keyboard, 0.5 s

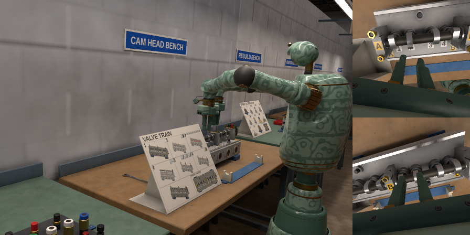R 244 313 1796, 0 100 0, 62 0 79, 22. L 176 311 1608, 0 100 0, 82 0 57, 22. Base. Camera 534, 1 16 99, 100 -6 0

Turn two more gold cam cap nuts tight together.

R> d21 r3 w28 q61 L> d25 r3 w36 q59
